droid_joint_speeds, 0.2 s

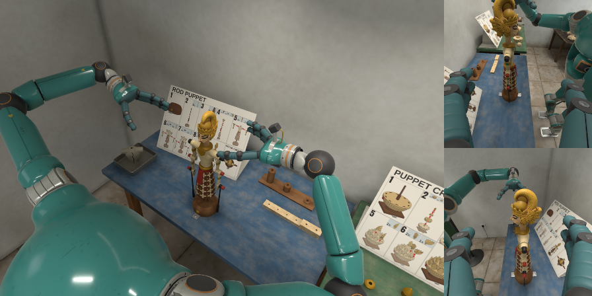R joints 78 67 -18 108 134 -58 54, 462 -61 433, -1 98 -21, 100 2 0, 126, tips 0 -75 145, 12 74 146, -12 74 147. L joints 45 107 -16 98 -5 75 -173, 434 273 372, 1 -94 -35, -100 -1 0, 126, tips 0 75 145, 12 -74 146, -12 -74 146. Torso joints 402. Base. Camera -80 -380 991, 60 41 -69, 60 -80 4

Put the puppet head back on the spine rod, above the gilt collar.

[-0.24, 0.21, 0.29, 0.10, 0.21, -0.10, -0.05, 0.00, 0.000, 0.000, 0.000, 0.000, 0.000, 0.000, 0.000, 0.000, 0.000, -0.09, -0.03, 0.13, -0.04, -0.03, 0.04, 0.04, 0.00, 0.000, 0.000, 0.000, 0.000, 0.000, 0.000, 0.000, 0.000, 0.000, 0.000, 0.000, 0.000, 0.00]
